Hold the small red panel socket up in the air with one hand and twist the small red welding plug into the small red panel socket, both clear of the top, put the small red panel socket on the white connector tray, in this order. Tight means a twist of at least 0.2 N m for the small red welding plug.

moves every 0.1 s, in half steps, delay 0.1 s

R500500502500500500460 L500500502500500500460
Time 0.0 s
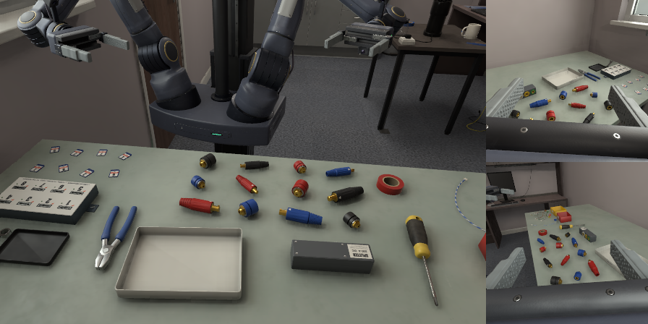C535 R425561441589510456456497410110e395516531 L567561452432510428428504569110e551518535

R514510495503502503460 L494508499508508500460
R536526489506506508460 L485522494523520500460
R563546479511508513500 L474538487539532502500
R579560473514512516460 L465550485552540505460
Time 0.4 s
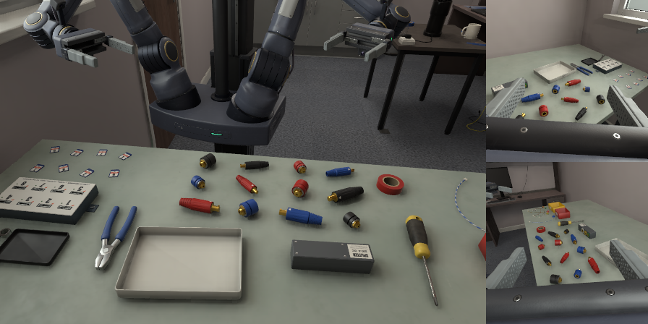C535 R429564440588514454454498411100e396515531 L565564451426517435434497575099e552517531

R579560473516512517460 L465552485554536508464e516486389
R563548479513510514471 L470544486546526508500e503490391
R552538484509508513500 L475534492539520508500e480490369
R545536485508508510500 L476532490537516508500e462496344
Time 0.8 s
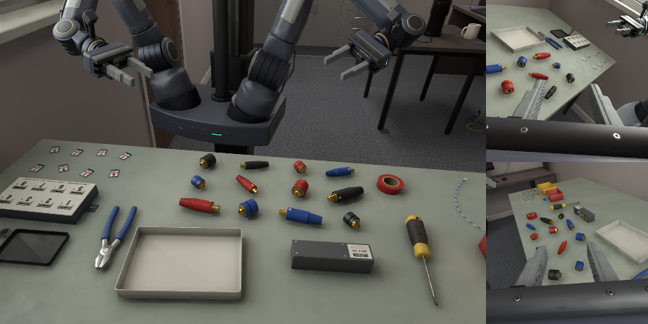C535 R444575434582528451448502415050e398515528 L558573448412531463453466582056e555514510

R557544479511510513500 L470546482550512507500e462508352
R573558473514514516500 L460568471568504507500e466522365
R588566471516516519500 L452580463579490500500e462520399
R592572470516516519500 L451588458578476485500e449510440
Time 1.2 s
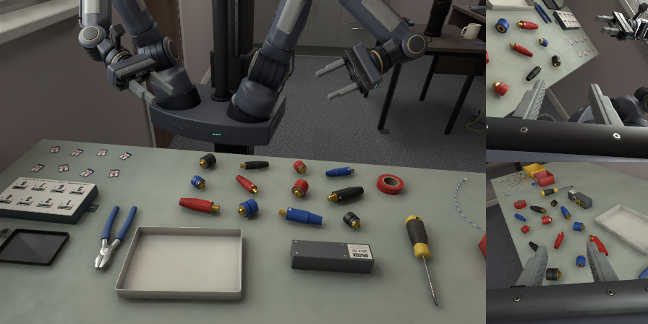C535 R457586429575540447441503419050e400515523 L551585443409537482460434563056e548515480

R591570474516516519500 L458580462568466470500e438496478
R591568474515516520500 L467574467558462457500e414492488
R590566471515518520500 L476566471548464448500e386498477
R593568468516518519500 L480560474544468443500
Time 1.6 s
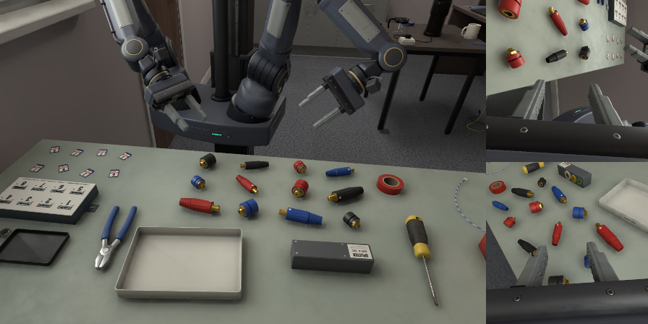C535 R476600423563556445432504426050e407517508 L543601435425564486434427516056e534516471

R588568469514518518500e554538411 L483554477540472440500
R584562472512518518500e549546415 L486550482536474439500
R571554479513516516500e553542431 L487546484534478439500
R558540482509512513500e556532450 L489542487534480441500
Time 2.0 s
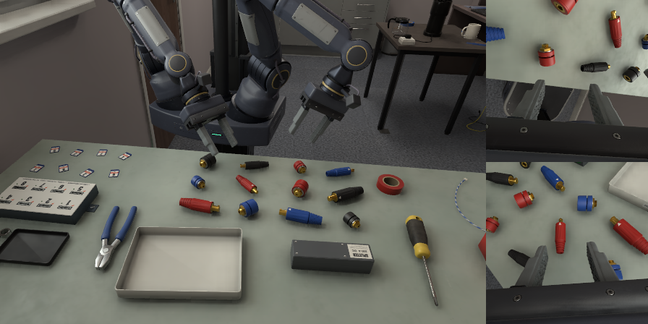C535 R494615416547569445423501436050e419524491 L540613430461592496409461484056e504522464

R534522488504508507500e536520472 L492534492529484450500
R516508496e518510488 L493526494523490460500
Re505502497 L495514497515494475500
R500498502
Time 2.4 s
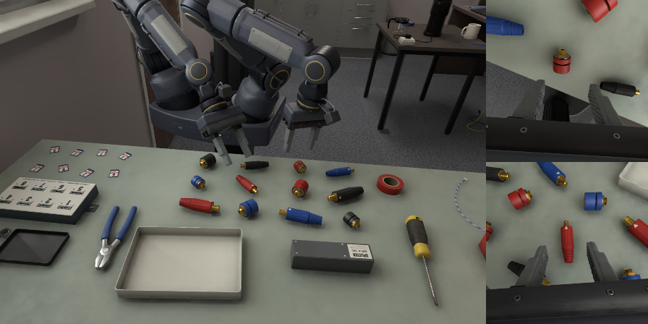C535 R500619414542573445420500439050e427528484 L539620428493599512404497471056e480537459

L500500502
L501500502500500500500
L500498502
hold
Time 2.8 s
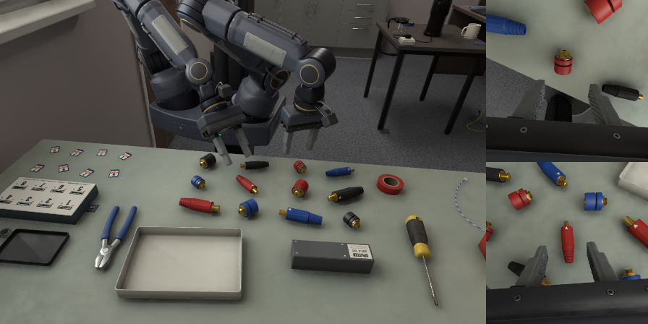C535 R500619414542572445420500439050e427528484 L539620428496599514405500470056e477540459

hold
R499498504
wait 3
Le509490504
Le521470514
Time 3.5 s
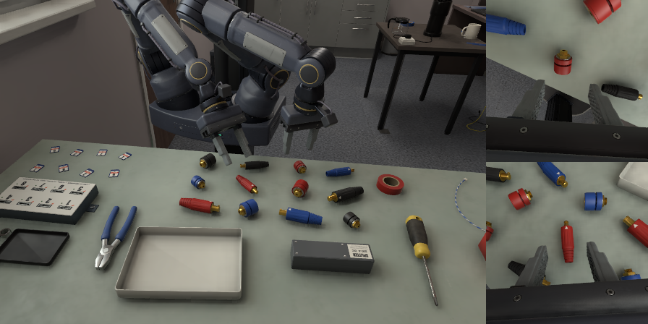C535 R500619414542572445420500439050e427528484 L539620428496599514405500470056e477540459

Le534456521
Le537456524
hold
hold
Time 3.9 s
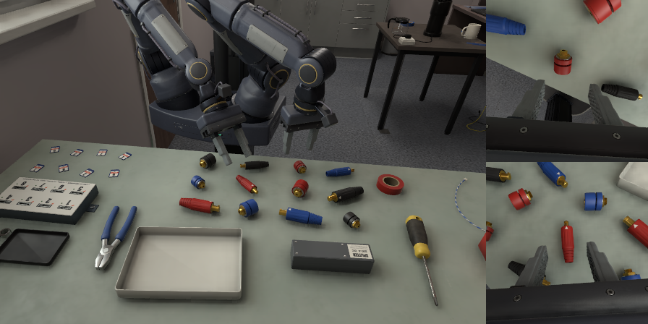C535 R500619414542572445421500439050e427528484 L539620428495599514405500470056e483532463

hold
R509516488500500500497 L507520496500500500497
R522536472500498500492 L515542489500498500492
R527554466 L515554489
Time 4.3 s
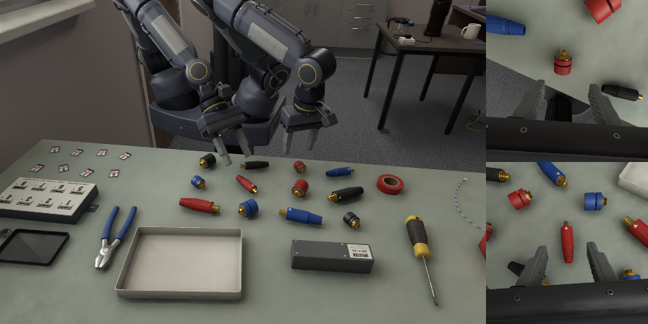C535 R501620413542572445420500439050e428529483 L539621428496599514405500470056e484532462

R524556469500500500488 L510554494500500500488
R517546482 L503544503
R509534490 L500532506
R503516497 L499514506
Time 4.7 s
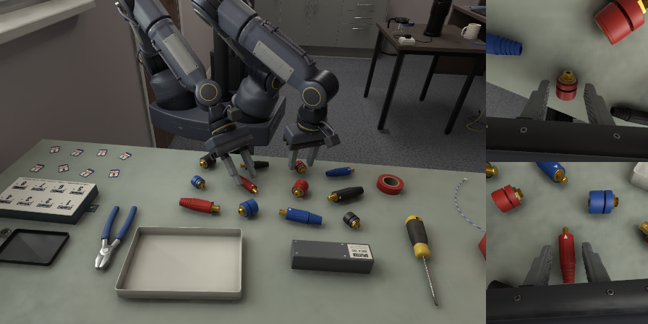C535 R506631407542573446421500439038e436536476 L542632426495599515405500469044e487536455

R500504500
hold
R499498504500500500462 L500498502500500500460
L500498502500500500460
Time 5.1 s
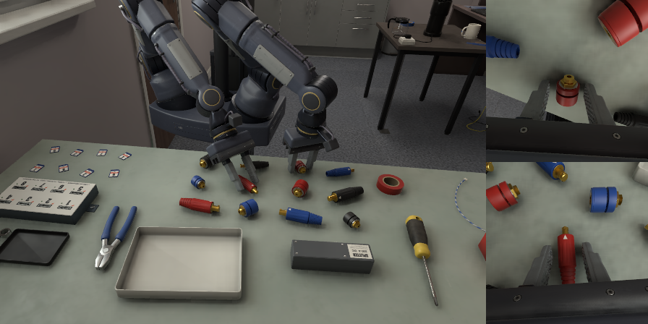C535 R506633406542573446421500439038e438537475 L541634426495599514405500469044e487537454

L500498502498500500460
hold
L497498503500500500468
hold
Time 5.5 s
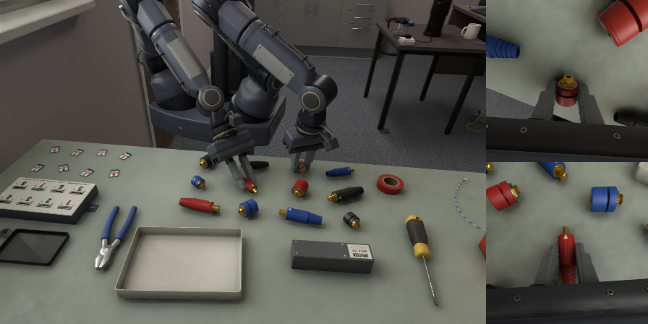C535 R507633406542573446421500439020e438537475 L542634426495599514405500469027e487537454

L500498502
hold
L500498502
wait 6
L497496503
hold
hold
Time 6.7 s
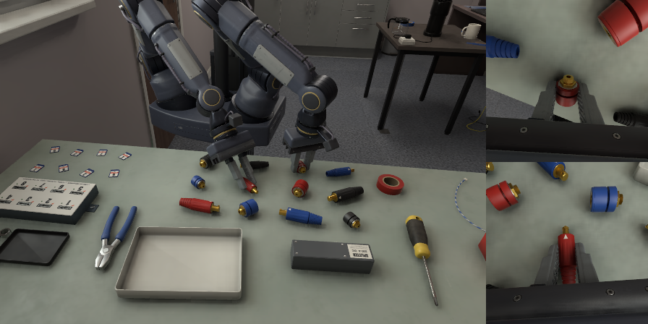C535 R507633406542573446421500439020e438537475 L541634426495599514405500469026e487537454

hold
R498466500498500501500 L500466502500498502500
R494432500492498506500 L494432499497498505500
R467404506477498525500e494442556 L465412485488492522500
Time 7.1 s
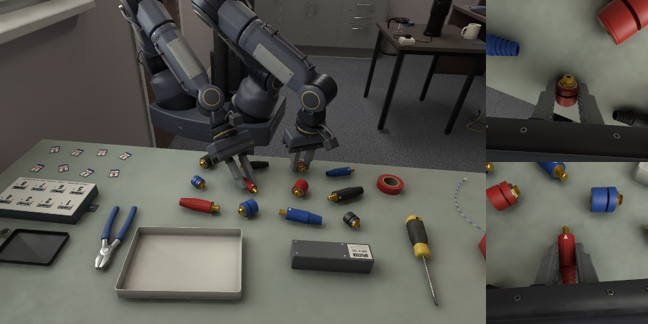C535 R506632406542573445421500439020e437537476 L541632426495599514405500469026e487536456

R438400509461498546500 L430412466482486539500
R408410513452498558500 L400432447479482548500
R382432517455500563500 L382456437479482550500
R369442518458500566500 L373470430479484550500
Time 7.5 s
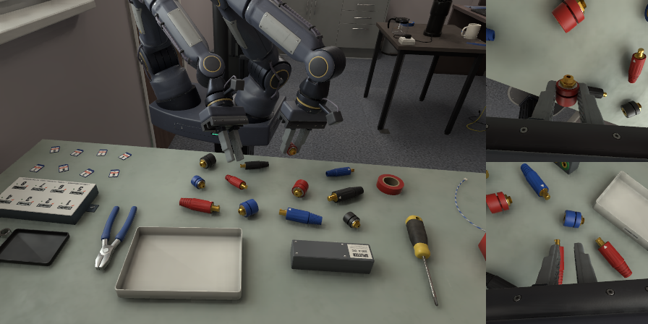C535 R495613408524567430427465441011e437524491 L529616420472596502411475463026e492526465

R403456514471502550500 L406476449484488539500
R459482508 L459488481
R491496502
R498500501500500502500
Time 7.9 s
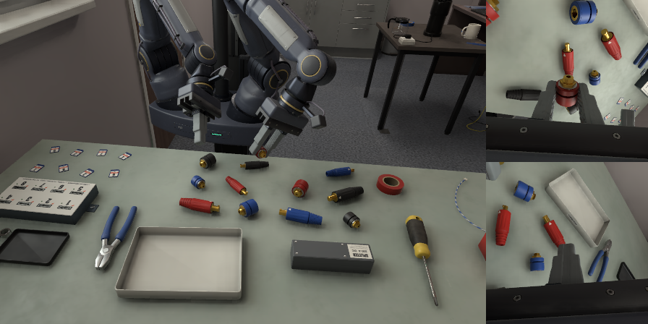C535 R477604410503556417444433452000e436518500 L511611410449586490423450459026e496523467

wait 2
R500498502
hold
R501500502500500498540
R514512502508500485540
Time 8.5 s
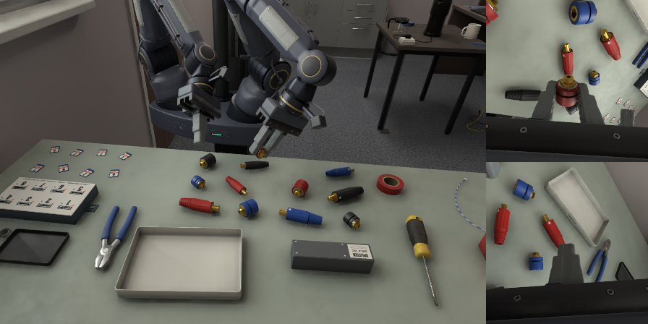C535 R477605410503556417444432452000e436518500 L511611410449586490424450459026e496522468

R531524500516498469540
R550536496526498455540
R561544497534500447540
R565548498539502444530
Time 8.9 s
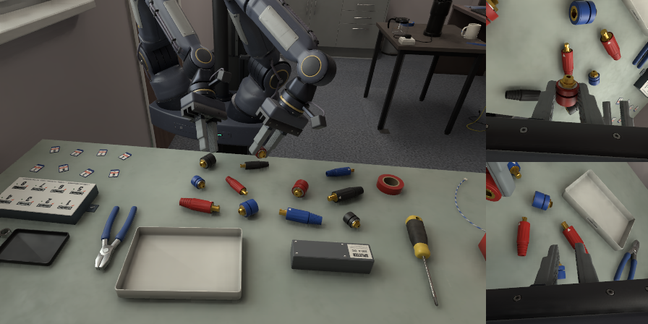C535 R484610409517565426431454444027e434519497 L511611410449586490424450459026e496522468

R558544498540502448500
R549534500533502459500
R535522501524502471500
R520512503515500483500
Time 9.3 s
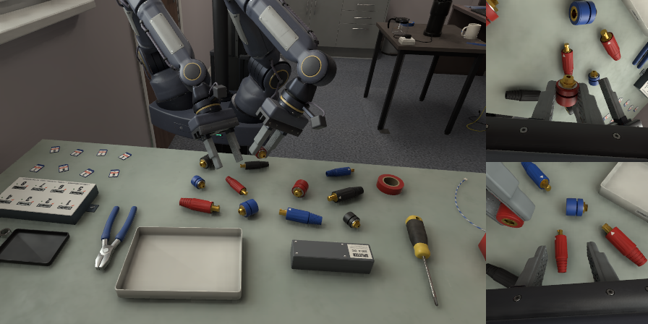C535 R496619409539572443421494439050e429527486 L511611410449586490424450459026e496522468

hold
hold
hold
R503520497500498500496
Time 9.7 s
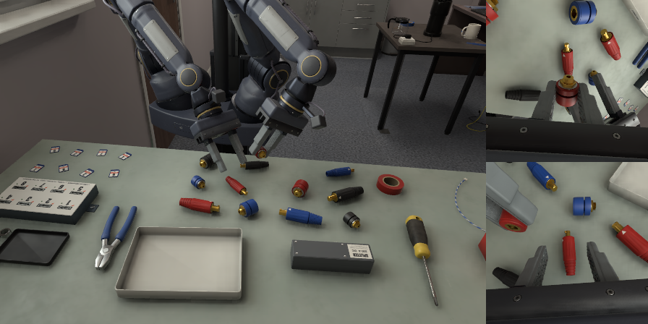C535 R497620409542572446421500439050e425530481 L511611410449586490424450459026e496522468

R506542491500498500491
R509554488
R511548488498500500488
R508540492
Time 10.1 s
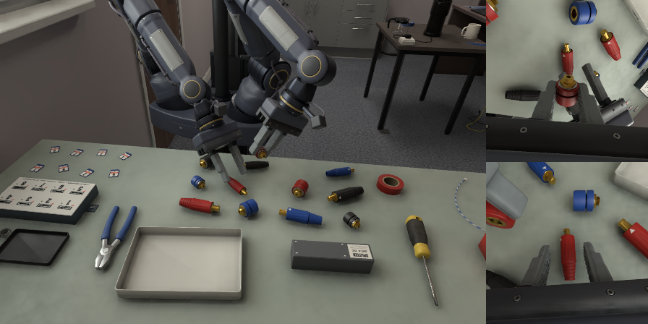C535 R499628406543573446422500438038e430533479 L511611410449586490424450459026e496522468

R508526494
R501514496
hold
hold
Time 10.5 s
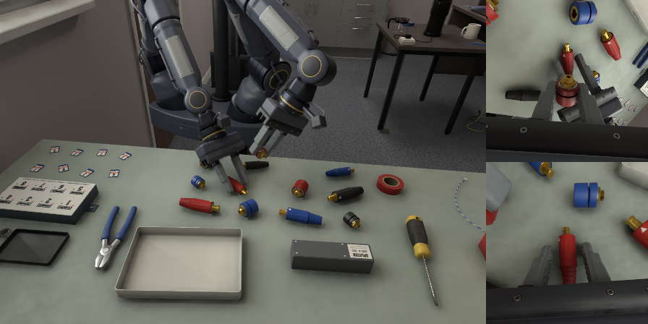C535 R500633405543572446422500438038e444533480 L511611410449586490424450459026e496522468

R499498504500500500462
hold
hold
hold
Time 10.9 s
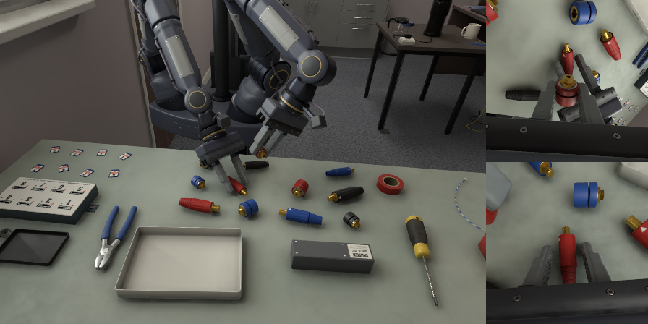C535 R500633405543572446422500438035e444533480 L511611410449586490424450459026e496522468

hold
hold
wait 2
R500476502 L483492485500500502500
R500452502500500502500 L467486467
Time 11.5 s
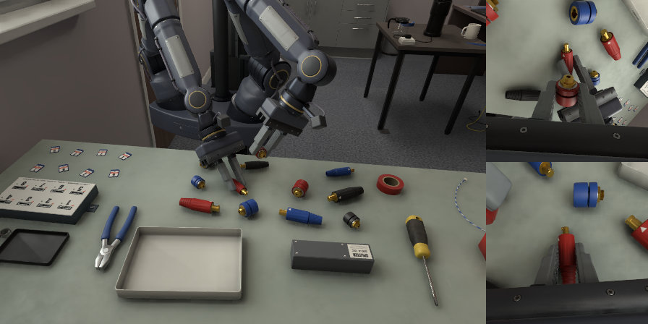C535 R500633405543572446422500438020e444533480 L511611410449586490424450459026e496522468

R486422498498500510500 L452482455494496515500
R473404499494500523500 L447478449484488539500
R455390499492500533500 L446470447474482560500e558494474
R431398497492500539500 L448466445473480565500e558502465
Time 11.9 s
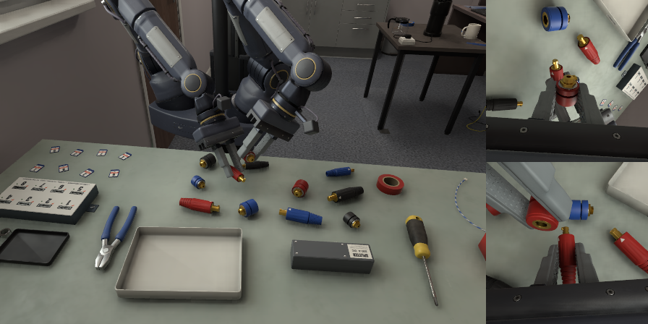C535 R497620404537574444422493438020e425533479 L503609401440578485432439459026e498523465

R409404491494500540500 L446466445474480568500e553514456
R405410490496500540500 L448466445477482566500e544526449
R416418483498500539500 L452466446477484566500e535536443
R440432470499500537500 L457466452477484564500e526544439
